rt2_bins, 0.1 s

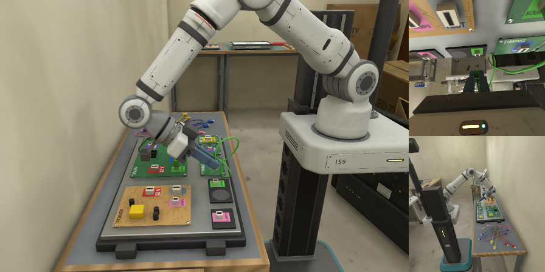R 230 -398 109, 1 79 -61, -100 0 -1, 9. Base. Camera 873 -448 468, -91 4 -41, 5 100 -1

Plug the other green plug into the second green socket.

0 127 127 125 128 128 128 255 128 128 128
